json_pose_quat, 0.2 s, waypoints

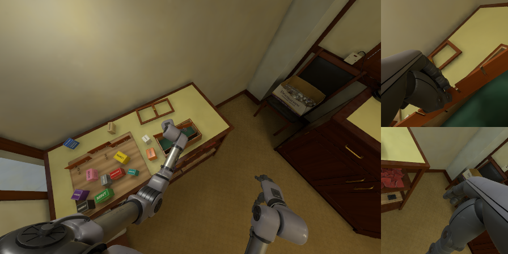R 350 -272 1103, 0 0 -100, 100 0 0, 96, tips 15 -12 123, 26 105 124, 5 106 125, -16 106 122, -40 102 103. L 558 276 993, 6 4 -100, -76 -64 -7, 0, tips 14 -41 123, 21 -53 125, 5 -53 125, -12 -43 56, -28 -40 51. Base. Camera 221 21 1783, 44 16 -88, 34 -94 0
{"right": {"position": [0.350, -0.272, 1.103], "rotation": [0.000, -0.707, -0.707, 0.001], "gripper": 0.096, "thumb": [0.015, -0.012, 0.123], "index": [0.026, 0.105, 0.124], "middle": [0.005, 0.106, 0.125], "ring": [-0.016, 0.106, 0.122], "little": [-0.040, 0.102, 0.103]}, "left": {"position": [0.558, 0.276, 0.993], "rotation": [0.032, -0.907, 0.421, -0.017], "gripper": 0.000, "thumb": [0.014, -0.041, 0.123], "index": [0.021, -0.053, 0.125], "middle": [0.005, -0.053, 0.125], "ring": [-0.012, -0.043, 0.056], "little": [-0.028, -0.040, 0.051]}, "base": [0.000, 0.000, 0.000]}

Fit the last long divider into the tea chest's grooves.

{"right": {"position": [0.350, -0.270, 1.103], "rotation": [0.000, -0.708, -0.706, 0.001]}, "left": {"position": [0.558, 0.279, 0.993], "rotation": [0.033, -0.907, 0.421, -0.017], "thumb": [0.020, -0.076, 0.102], "index": [0.019, -0.032, 0.115], "middle": [0.005, -0.034, 0.113], "little": [-0.027, -0.040, 0.051]}, "base": [0.003, -0.022, 0.000]}
